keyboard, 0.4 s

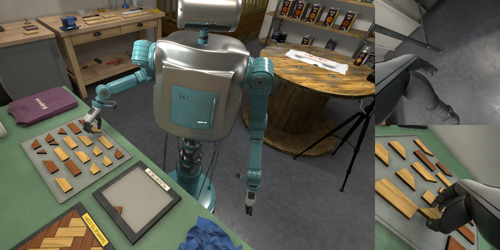R -463 820 852, 0 100 0, -65 0 -76, 26, tips 15 26 124, 24 66 126, 6 69 125. L 434 1105 602, 31 91 27, 20 -34 92, 96, tips 15 12 123, 21 -106 124, 4 -106 125. Base. Camera 1680, 4 66 75, 100 -7 0

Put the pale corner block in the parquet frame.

R> d57 r6 s89 q8 x15 middle 0 -2 0
